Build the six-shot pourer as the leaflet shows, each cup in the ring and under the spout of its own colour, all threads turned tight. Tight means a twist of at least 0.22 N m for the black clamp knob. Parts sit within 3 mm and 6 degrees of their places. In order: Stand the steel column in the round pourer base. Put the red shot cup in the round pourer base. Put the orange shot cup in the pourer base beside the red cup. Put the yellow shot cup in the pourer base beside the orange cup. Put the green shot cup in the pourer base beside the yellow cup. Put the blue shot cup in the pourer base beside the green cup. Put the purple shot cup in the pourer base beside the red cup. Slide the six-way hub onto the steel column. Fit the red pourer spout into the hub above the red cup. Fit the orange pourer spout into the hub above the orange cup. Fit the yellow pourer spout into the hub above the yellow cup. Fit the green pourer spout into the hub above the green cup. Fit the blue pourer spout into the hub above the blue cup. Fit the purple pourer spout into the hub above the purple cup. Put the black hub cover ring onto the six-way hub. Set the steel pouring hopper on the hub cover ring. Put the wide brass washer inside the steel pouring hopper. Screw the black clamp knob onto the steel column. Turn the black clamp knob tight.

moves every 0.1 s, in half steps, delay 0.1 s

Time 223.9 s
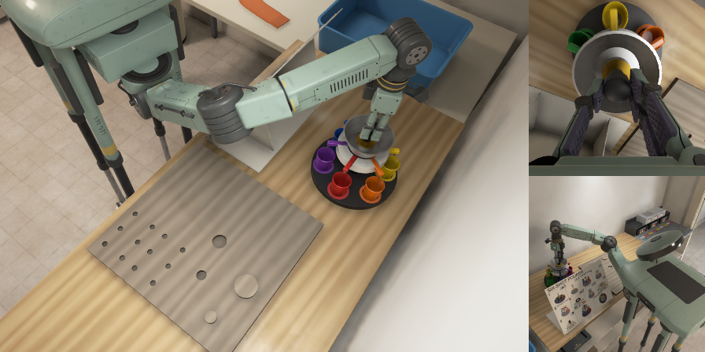C558 R570686401499600501463500407033e487654381

R502500499497612499500e502502499
R501500497497614499500
R501500497497614499500e502506499
R503500497498612501500
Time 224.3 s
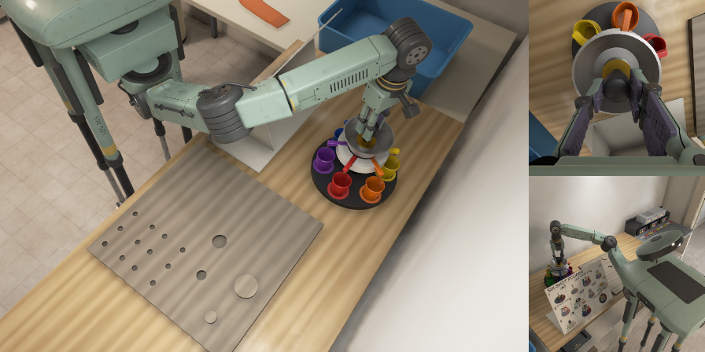C558 R570686401500600500404500472033e487654380

R503500497500588500500
R501500497500560500500
R501500497498542501500e502502499
R501500497498538501500e507514495
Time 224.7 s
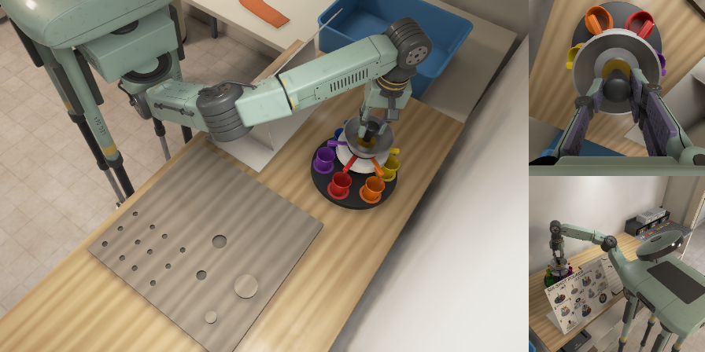C558 R570686401500600500401500512033e487654381

R501500497500538500500
R501500497500540500500
R500500496500562500500
R500500496498588501500
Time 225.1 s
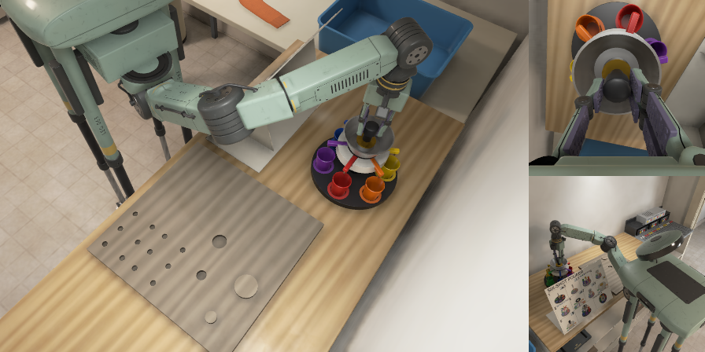C558 R570686401500600501414500551033e487654381

R500500496498588501500
R500500496498572501500
R500500496500542500500
hold
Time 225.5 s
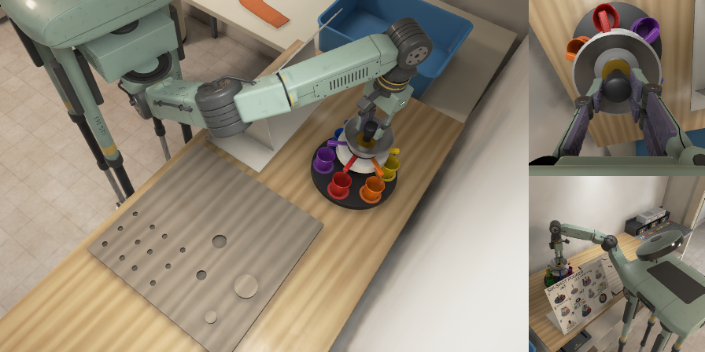C558 R570686401500600501443499582033e486651382

hold
R500500500500500500500
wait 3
R499500498500500500512
hold
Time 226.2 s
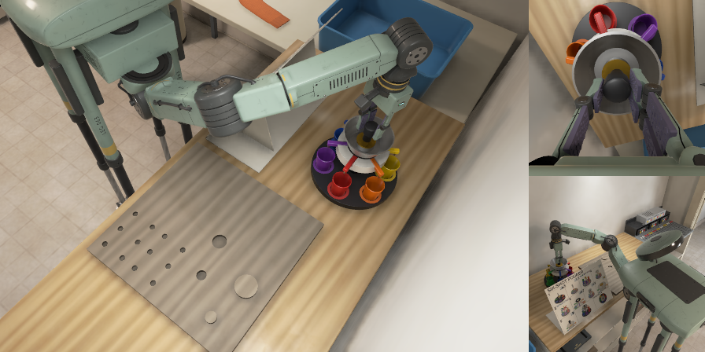C558 R570686401500600501444499583033e486651382

hold
hold
R501500502500498500500
R500500500500484500500
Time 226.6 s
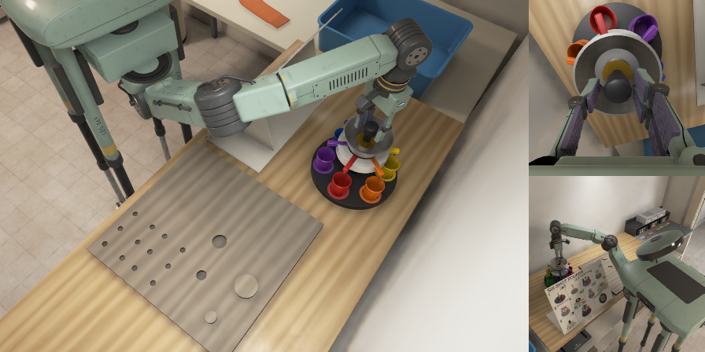C558 R570686401500600501444499583045e486651382

R499500498498464501500
R499500498500436500500
R501500502500408500500
R500500500500394500500
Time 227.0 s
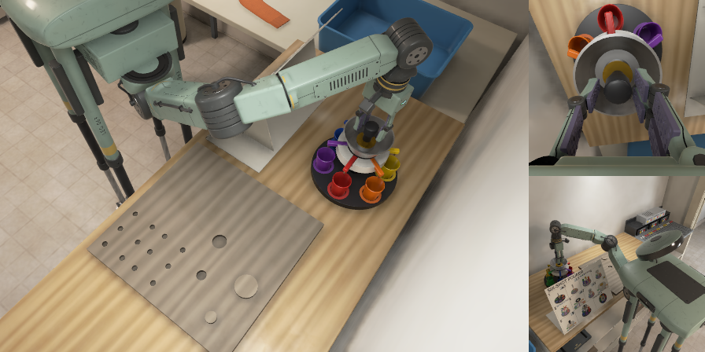C558 R570686401500600500415500552045e487653381

R500502500500390500500
R500500500500390500500
R501500502500388500500
R499500503500390500500
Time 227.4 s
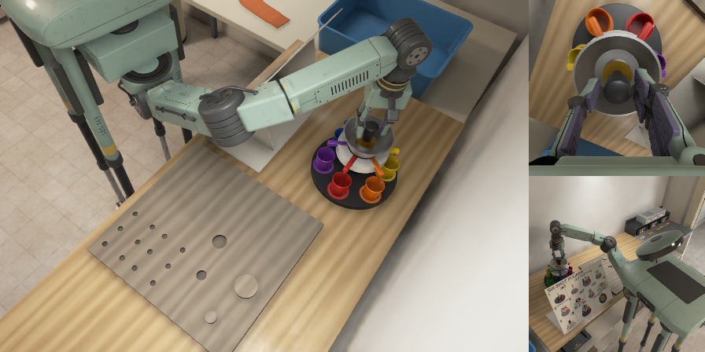C558 R570686401500600500403500475045e488657380

R500502500500388500500
R499500498500386500500
R500500500500388500500
R498500501500390500500
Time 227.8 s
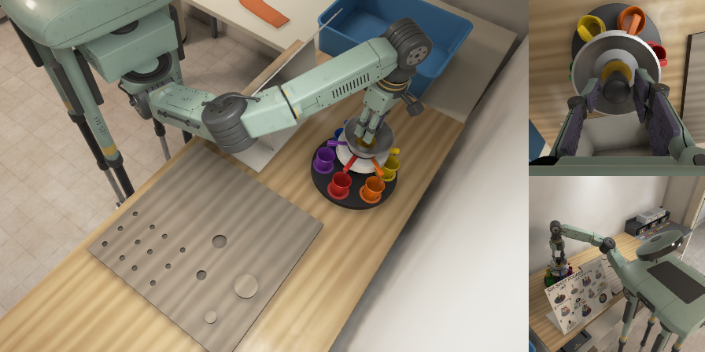C558 R570686401500600500443500418045e490660378

R498500501498390501500
R500500500498388501500
R501500502501388502500
R500500500501388502500
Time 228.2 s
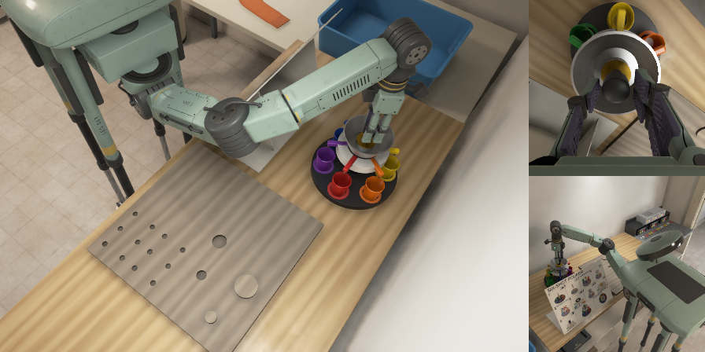C558 R570686401500600500529500404045e491663378

R499502498500388500500
R499500498500388500500
R499500498500388500500
R500500500500388500500e503500501
